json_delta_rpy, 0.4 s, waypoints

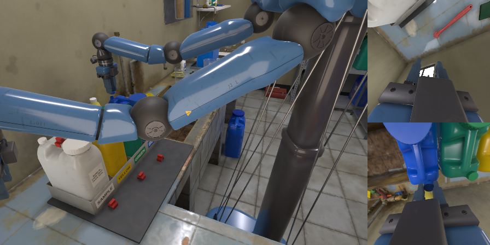R 717 -223 644, 0 1 -100, 27 96 0, 26. L 707 404 677, 21 -2 -98, -54 83 -13, 39. Base. Camera 260 671 1039, 9 -84 -53, -99 -10 -1

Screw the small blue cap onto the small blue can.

{"right": {"position": {"x": 1.2, "y": 0.0, "z": -1.1}, "grip": 0.00}, "left": {"position": {"x": 0.1, "y": 0.3, "z": 0.4}, "rotation": {"roll": 0.1, "pitch": 0.0, "yaw": 0.0}}, "base": {"forward": -0.1, "left": 0.0, "turn_left": 0.0}}
